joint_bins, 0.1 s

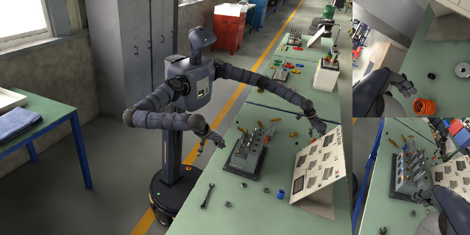R joints 64 84 -52 104 122 -82 -58, 420 -370 1089, 0 1 -100, 21 98 1, 96, tips 15 -12 123, 21 106 124, 4 106 125, -13 107 122, -28 104 102. L joints 72 38 -79 47 71 -42 -8, 744 388 905, 7 23 -97, -96 29 0, 40, tips 15 -19 124, 23 -74 126, 6 -74 125, -10 -41 66, -22 -39 59. Torso joints 729. Base. Camera 883 -1178 1823, -54 66 -53, 76 65 3

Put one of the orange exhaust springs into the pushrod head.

128 128 128 128 128 128 128 255 128 128 128 128 128 128 128 128 128 128 128 128 128 128 128 126 125 129 124 129 130 126 106 128 128 128 128 128 128 128 128 128 128 128 128 128 128 128 128 128 128 128
